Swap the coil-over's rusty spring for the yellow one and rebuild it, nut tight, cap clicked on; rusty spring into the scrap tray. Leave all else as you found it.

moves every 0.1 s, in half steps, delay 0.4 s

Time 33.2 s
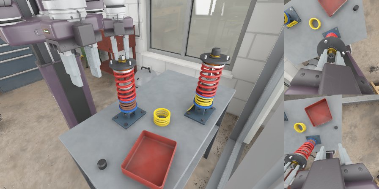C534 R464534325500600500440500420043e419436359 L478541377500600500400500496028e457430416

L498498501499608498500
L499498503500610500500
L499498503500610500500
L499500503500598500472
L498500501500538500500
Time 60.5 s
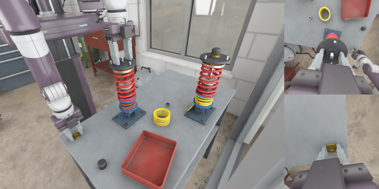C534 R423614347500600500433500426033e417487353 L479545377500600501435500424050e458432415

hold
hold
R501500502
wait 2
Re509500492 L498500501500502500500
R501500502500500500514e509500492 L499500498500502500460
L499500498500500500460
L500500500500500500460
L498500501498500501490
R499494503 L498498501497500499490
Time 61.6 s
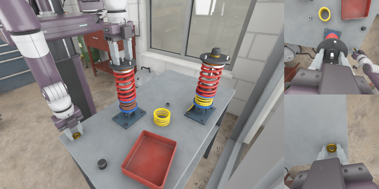C534 R423614347500600500433500426033e417487353 L479545377500600501434500425050e458433415

R499474503 L499480503499500498490
R499448503e507450496 L499458503500500500500e497492506
R502422503500498500500e508424498 L502440503e489472525
R508404507500496500519 L509434508
R515398510500494500500 L531450521499496498500
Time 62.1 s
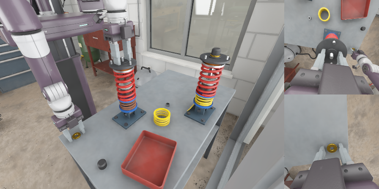C534 R424613347500600500433500426047e418487353 L479544376500600500434500425041e458432415

R521400513500492500500 L551478535500490500500
R528402516501490502500 L567510544500486500500
R533400518501488502500 L578536550500484500500
R537404520501486502500 L579552551502484499500
R544406523501484502500 L576558551501484497500
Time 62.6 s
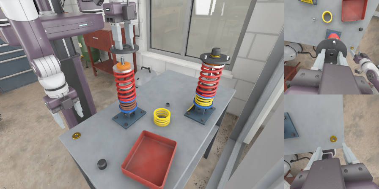C534 R426590349501600500436500423066e418466355 L483531379500600500436500423041e457425422

R548410527501482502500 L570564549499486498500
R552414530500482500500 L567566547499488498500
R558418531502482499500 L567568544501488497500
R563422533503480501500 L566572542501490497500
R569430534501480502500 L564576542501492497500
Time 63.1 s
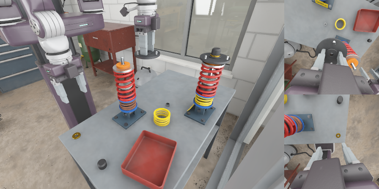C534 R438561355500600499448499415066e415439369 L505545394499600500449499414041e474434425

R573436538500480500500 L561578541499492498500
R578444542502480499500 L558578540499492498500
R581454543503480501500 L557580538501494497500
R583478544501480502500 L554582538501494497500
R580506541500482500500 L552584534
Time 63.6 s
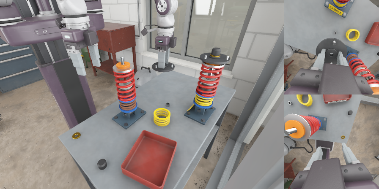C534 R454543363500600499463499407066e415430378 L522563404499600500457500410041e486448427

R557538530501488497500 L548588530499498498500
R531558517501494497500 L541590527
R510552506 L531590521
R498536501 L521588516501502497500
R496518500 L509568508
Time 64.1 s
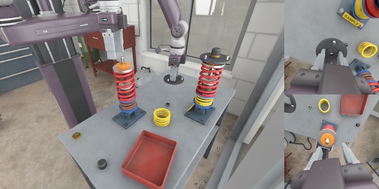C534 R476537374499600499480499402066e423433385 L537587414499600500461500408041e499470432

R496504500 L501548502
L497530499499502498500
L496520500
L497508499
hold
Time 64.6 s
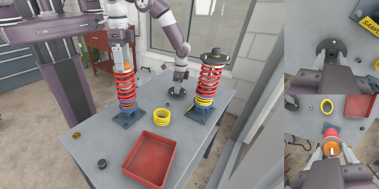C534 R479548376500600500481500402066e430441385 L544609419499600500461500408041e502498436

hold
hold
hold
R496498498
hold
hold
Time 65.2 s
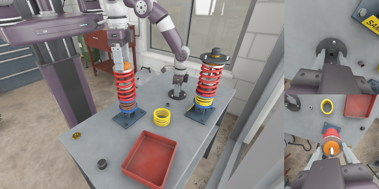C534 R478548376500600500481500402066e430441385 L544613419500600500460500408041e501504437

hold
R497498499500500500460 L496504500500500500510
R497498499500500500460 L496504500500500500507
R496498498500500500460
R496498498500500500490
R496488498500500500490 L495490499
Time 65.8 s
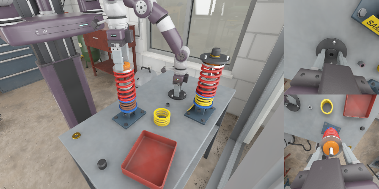C534 R478548375500600500481500402063e430441385 L544613419500600500460500408041e501504437

R496468498500500500490 L495468499
R498450497 L494434497
R498440497 L485410495500502500500
R495442487499502498500 L477398488500504500500
R491456468500508500500 L468398481501508502500
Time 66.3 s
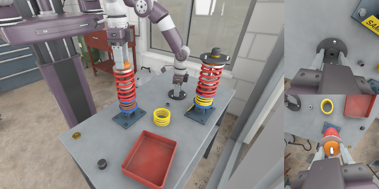C534 R478545375500600500481500402051e429439385 L544610419500600500460500408048e502500436

R489482449500514500500 L461402477501510502540
R486514429500518500500 L457404474501510502540
R484542421500520500500 L451408471501512502534
R482558422497520499500 L447412468501514502500
R484570428497518499500 L442414464499514503500
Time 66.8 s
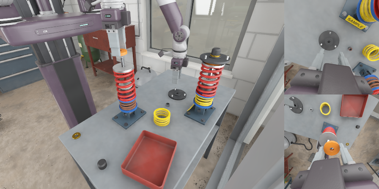C534 R477533371500600500477500403051e424433384 L539587415501600500456500410048e501477434

R486576436499516498500 L438416462499516503500
R485584442499516498500 L434418462501518502500
R486588448497514499500 L433424460501518502500
R489592453497512499500 L429428458501520502500
R490592459499510498500 L426432457501522502500
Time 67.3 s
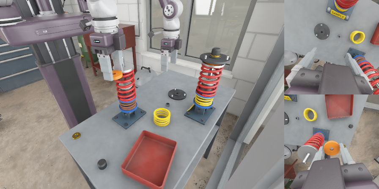C534 R474548350499600501460500408051e427442372 L526563407501600499446500416094e491452430

R492596466499508498500 L424436454501524502500
R493600472499506498500 L421440451499524503500
R494600478499506498500 L418450451499526503500
R495602484 L411462447501528502500
R497598490496502498500 L414486448501528502500
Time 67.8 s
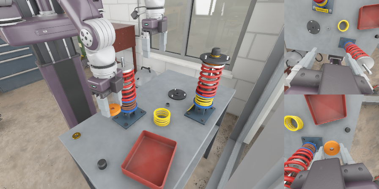C534 R471573337499600501450500414051e431461361 L508543395501600500431501428094e475434427

R497596495 L419516452499526503500
R501578497 L438548462499520503500
R500558500499500498500 L461572477501514502500
R499538503e498532501 L480572489e510542457
R499526503e497532502 L492552498498502501500e507520477
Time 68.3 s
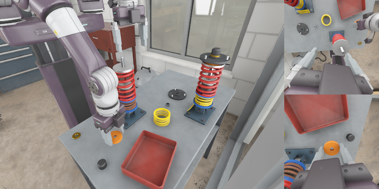C534 R470603331499600500446500416051e432492356 L484536380501600500414501449094e458428421

R499514503 L497528502
R498504504 L499510503
hold
hold
hold
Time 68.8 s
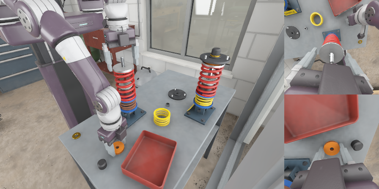C534 R470613331499600500446500416051e432503356 L479550376500600501411500454094e459436413

hold
R499502503500500500514 L498498501500500500460
L498498501500500500460
L498500501500500500460
L499500503500500500490
R498492501 L499496503500500500490
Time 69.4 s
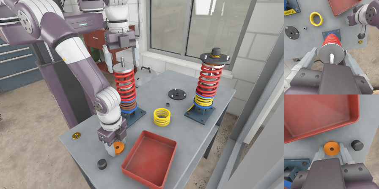C534 R470613331500600500446500416053e431504356 L479551376500600500411500454091e460437412

R497472502498500497500 L499478503500500500490
R494448506496500493500 L498456501
R481424516492500486500 L499444503
R466410525486500480529 L500438504
R456408535485500479500 L502434508
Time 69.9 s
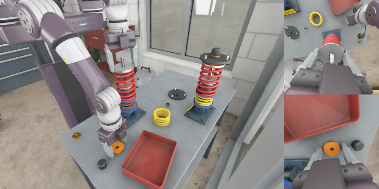C534 R470613331500600500446500416065e431504356 L479550376499600501411500454080e460437412

R453412543487498478500 L506436515499496498500
R457416549487496478500e458408536 L520456535500490500500e497484518
R460418554487494478500 L533484553500484500500
R465420562488490479500 L544514567500480500500
R470422568487486478500 L549538576502476499500
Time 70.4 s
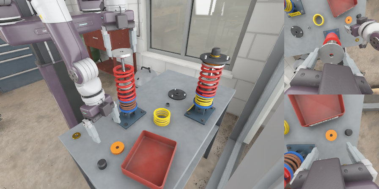C534 R461589338519597488447500415094e428468359 L479533378500600500412500453080e456426421

R479426575489482477500 L549552576502474499500
R488428579489480477500 L546560575501474497500
R501432581490476476500 L544564572501476497500
R513438582492474475500 L543568570499476498500
R534448578493474476500 L543570565499474498500
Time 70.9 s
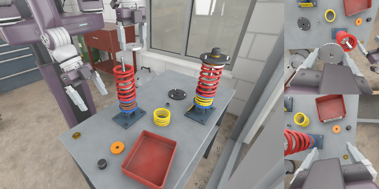C534 R453569353539590480454500411094e419451370 L490537393499600500421499438080e462425427

R554462566494474478500 L540574565502476499500
R573484538496482481500 L539576563502476499500
R584502509498492485500 L540578560501476497500
R582512494499496491500 L537580559501478497500
R573514490 L535578556501480497500
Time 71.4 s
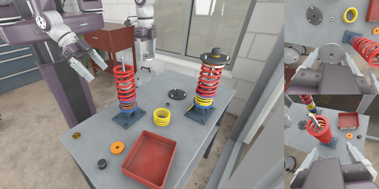C534 R458552376564576484477499403094e413440387 L502558414499600500440499420080e479437431

R551510491 L532580555499480498500
R529506495 L530584552500480500500
R512502497 L528588548502482499500
L525590543501484497500
L519590533501488497500
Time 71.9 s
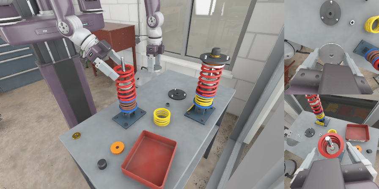C534 R478554375569571486481499402094e420446387 L512578428499600500456500410080e491452436

L511586523501492497500
L504568511
L499546503499498498500
R497498499 L497530499
L497520499
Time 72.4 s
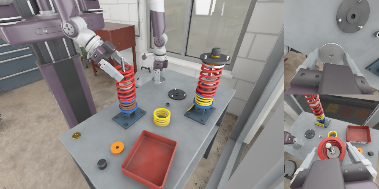C534 R480555375569571486481499402094e421447387 L519603439499600500469500405080e502475444

hold
hold
hold
R500498500500500500460 L498504501500500500514
R497498499500500500460
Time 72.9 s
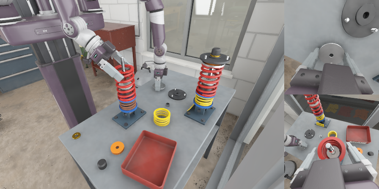C534 R480555375569571486481499402094e421447386 L519613440500600500471500404080e502488445

R497498499500500500460
R497498499500500500490
R497494499502500499490 L495494499
R497474499502500499490 L495472496500502496500
R497446499500500500500 L492448493498504492500
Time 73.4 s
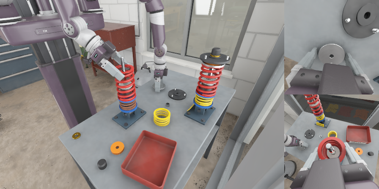C534 R480555375569571486481499402080e421448387 L520614440500600500471500404094e502489445

R498416501 L474430478495508484500
R497396502 L454424464491516477480
R497390499 L441426454490522476500
R500390500 L436432445489524477500
R502392499 L436438442487526478500
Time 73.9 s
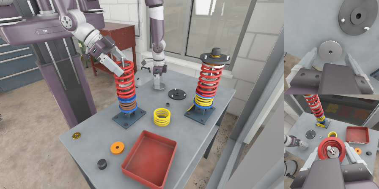C534 R480548375568572487481500402080e419443387 L518606439504600498469500405094e502482444

R502394499 L436444442487528478500
R501398497 L436450442485528479500
R495408491500504496500 L439452443484530481500
R479436473498510497500 L440454440483530482500
R466470453498514497500 L440456438483530482500
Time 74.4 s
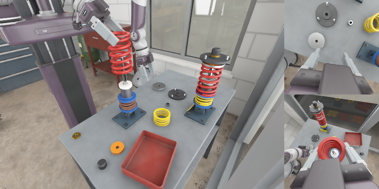C534 R480521375568572487481500402080e403423390 L503587425525596485449500414074e490464434

R451506436501520497500 L439458436481532483500
R443530427501524497500 L440458433482532485500
R443548427499524498500 L444460428480530486500
R445558430500524500500 L447464422479530487500
R449566440500522500500 L464476419480524489500
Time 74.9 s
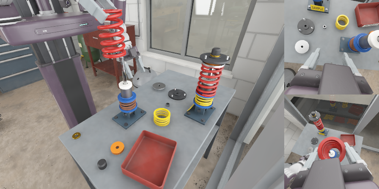C534 R474506367568571481473500404080e389415392 L487575409535586464428501431074e474457423

R453570444500520500500 L485488419481518490500
R456576449500520500500 L508500422488510495500
R461578453500518500500 L522512431
R465584460500516500500 L523510452
R468588465500514500500 L514506473
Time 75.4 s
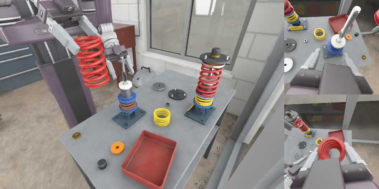C534 R460523348563571467453500412080e393420384 L475566388534573441413501451074e460455415

R469588471500512500500
R474590478500510500500 L500498500
R478594483500508500500
R484596488500506500500
R489594493
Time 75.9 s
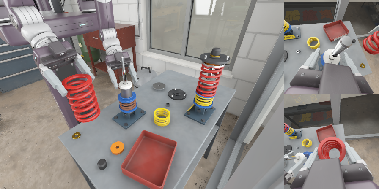C534 R451548335557571458441500420080e405438370 L480569374533571438411500454074e460458411

R492586498500502500500
R494564501
R496542505
R498524504
R498514504
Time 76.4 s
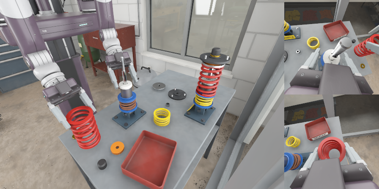C534 R447576330555571455436500423080e412464360 L480568374533571438411500454074e460458411

R499504503498502501500
Re533502476
Re531500470
Re524498474
hold
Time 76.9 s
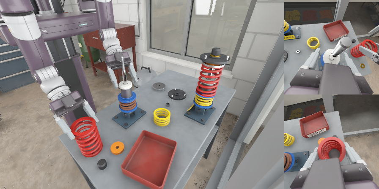C534 R447586330555570454436500423080e414476358 L480568374533571438411500454074e460458411

hold
L497496502500502500500
L492494502
hold
hold
hold
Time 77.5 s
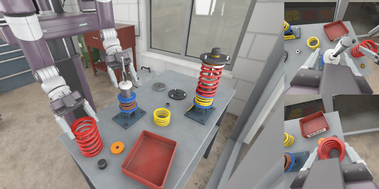C534 R447586331554570454435500424080e415476358 L480568374533571438411500454074e460458411

R498504501501500502514 L498498501500500500460
L498498501499500498460
L500498500499500498460
L498498501500500500490
R499486503 L498484501500500500490
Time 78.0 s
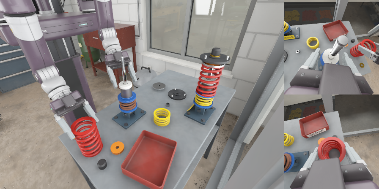C534 R447586331554570454435500424084e415476358 L479568374532571437411500454057e459458411

R499462503 L498460501500500500490
R499444510500498500500 L498432501
R500434521500494500500 L498410501
R504444546500488500500 L498400501
R510464577500480500500 L498396501
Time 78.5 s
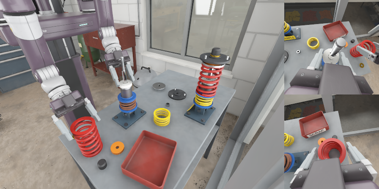C534 R447583330554571454435500424094e415473358 L479564374533571438411501454054e458454412

R516484599500474500500 L500402504
R519498607502470499500 L504414511498498501500
R522510610502466499500 L512442528498494501500
R529518606500464500500 L520482551500488500500
R538524601500466500500 L530520568500482500500
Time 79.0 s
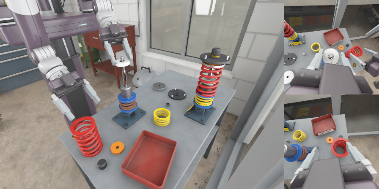C534 R449571346559571462446499416094e416461367 L479538375533571437411501454054e452430425

R549528592502468499500 L534550575500480500500
R561530564502474499500 L532570574502480499500
R570526529502484499500 L529580569502480499500
R574522503 L525588562501480497500
R571518491500498500500 L521592555501482497500
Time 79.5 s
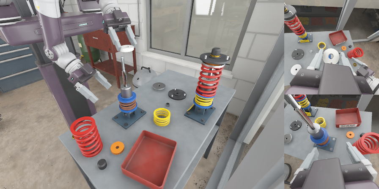C534 R459576373568571481474499403094e424467383 L485537389539571441417499444054e455428432

R558514489 L517596553500484500500
R536508495 L516598547500484500500
R518502499 L512600540502486499500
L507602533502490499500
L506602526500492500500
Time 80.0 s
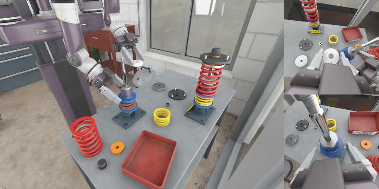C534 R476582376569571486481500402094e429472385 L491558404548571448427500432054e467446427

L503604521500492500500
L502604515
L500602512
L498584508501498502500
L496562505
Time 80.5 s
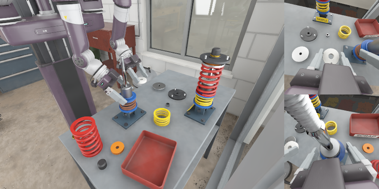C534 R480583375569571486481500402094e430474385 L495586412553570453434500425054e477476427

L496542500
L497526499
L497514502
hold
hold
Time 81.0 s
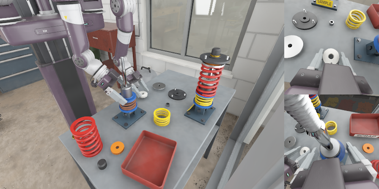C534 R480583375569571486481500402094e430474385 L495610414554571454436500423054e476503429

hold
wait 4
R499498503500500500460 L497506502503500501514
R498498501500500500460
R500498500500500500460
L499504498
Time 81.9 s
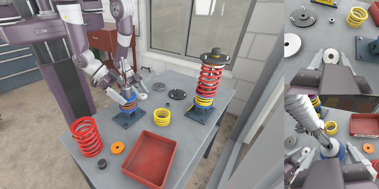C534 R480583375569571486481500402094e430474385 L495611414554570454436500423054e476504429

hold
R497498499500500500460
R498498501500500500490
R498498501500500500490
R498486501500500500490 L499490498
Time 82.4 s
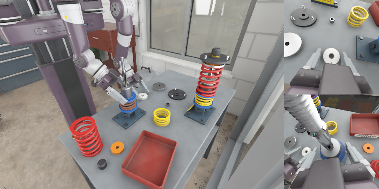C534 R480583375569571486481500402080e431474385 L495611414554571454436500423067e476504429

R498462501 L499466498
R498436501 L503444494499508498500
R498414501 L510436485498522497500
R498402501 L521444469497532495524
R500400500 L534458455495536496500
R500400500 L543472447495536496500
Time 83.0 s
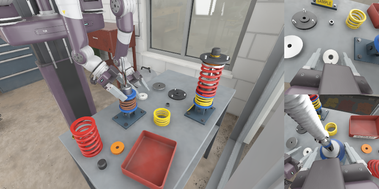C534 R480578375569571486481500402080e430470385 L495607414553571454435500424068e477501429

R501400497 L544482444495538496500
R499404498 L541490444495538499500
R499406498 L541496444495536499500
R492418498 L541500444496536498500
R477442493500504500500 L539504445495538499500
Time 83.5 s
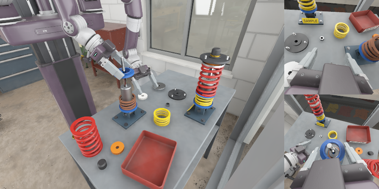C534 R480549375569571486481500402080e419442387 L505596401538567436414500450092e487488436

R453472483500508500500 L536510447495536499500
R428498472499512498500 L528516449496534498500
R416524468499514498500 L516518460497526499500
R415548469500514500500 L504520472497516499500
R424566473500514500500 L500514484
